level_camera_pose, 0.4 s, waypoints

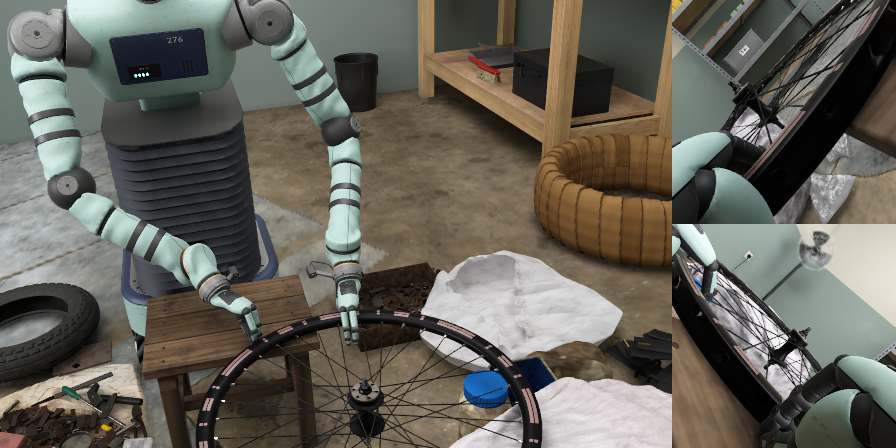R -214 806 1093, 29 91 -29, 64 -42 -64, 0, tips 12 35 104, 18 42 105, 4 41 105. L -26 843 1137, 3 95 -30, -10 30 95, 37, tips 13 -16 104, 18 -64 105, 4 -67 105. Camera 1116, -3 45 89, 100 6 0
R446702523529591471564458436000t500500500i500500500m500500500 L493711534503595470490530595037t500500500i500500500m500500500

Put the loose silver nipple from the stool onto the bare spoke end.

Rt501504499i500497499 L493711534503595470490530595026t500496500i500507500m500508500
